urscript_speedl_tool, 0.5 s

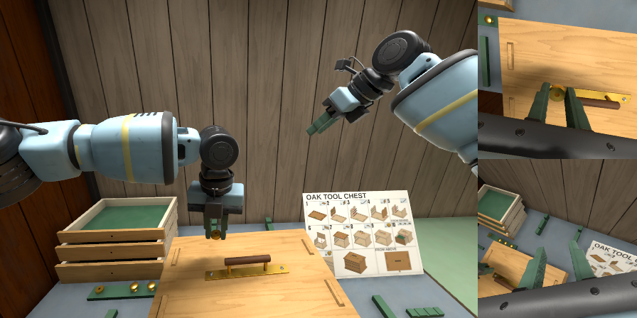R 206 85 495, -43 72 54, 78 0 62, 34. L -52 298 352, -6 100 7, 100 6 -2, 23. Base. Head 10 19. Camera 619, 0 32 95, 100 0 0

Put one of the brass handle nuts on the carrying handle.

speedl(in_tool([0.000, 0.000, 0.000, 0.00, 0.00, 0.00]), a=5) # right
rq_move(176) # right
speedl(in_tool([-0.036, 0.226, -0.015, -0.06, -0.06, -0.33]), a=5) # left
rq_move(255) # left
set_base([0.000, 0.000, 0.000])
set_head([0.00, 0.00])
